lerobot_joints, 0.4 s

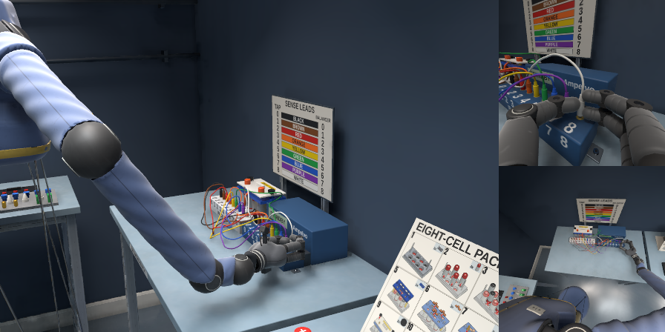R joints 37 68 -93 76 48 25 171, 782 -584 80, 86 51 -6, 51 -86 1, 2, tips 0 -14 160, 15 9 161, -15 11 161. Torso joints 931. Base. Camera 89 -1854 690, 39 89 -25, 91 -41 -2
{"j1.pos": 37.4, "j2.pos": 68.2, "j3.pos": -92.6, "j4.pos": 75.9, "j5.pos": 48.2, "j6.pos": 24.7, "j7.pos": 170.8, "grip.pos": 1, "thumb_x.pos": 0.0, "thumb_y.pos": -14.1, "thumb_z.pos": 159.7, "index_x.pos": 15.2, "index_y.pos": 9.1, "index_z.pos": 161.2, "middle_x.pos": -15.2, "middle_y.pos": 11.5, "middle_z.pos": 161.5, "t1.pos": 930.7, "forward.pos": 0.0, "left.pos": 0.0, "turn_left.pos": 0.0}

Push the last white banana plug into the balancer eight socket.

{"j1.pos": 36.4, "j2.pos": 66.8, "j3.pos": -92.2, "j4.pos": 74.0, "j5.pos": 48.7, "j6.pos": 25.2, "j7.pos": 171.5, "grip.pos": 0, "thumb_x.pos": 0.0, "thumb_y.pos": 2.6, "thumb_z.pos": 148.8, "index_x.pos": 15.2, "index_y.pos": -4.0, "index_z.pos": 152.2, "middle_x.pos": -15.2, "middle_y.pos": -4.9, "middle_z.pos": 152.3, "t1.pos": 930.0, "forward.pos": -0.1, "left.pos": 0.1, "turn_left.pos": 0.0}
